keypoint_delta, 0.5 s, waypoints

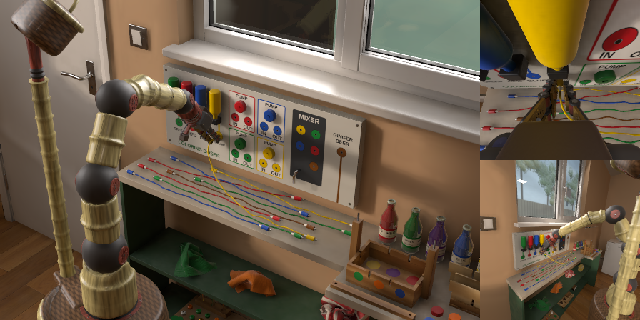R -90 1181 2204, 35 77 54, 83 1 -55, 12. Base. Camera 1346, 0 50 87, 100 0 0

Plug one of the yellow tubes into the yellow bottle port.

R502501502494500504506500496 B500500500
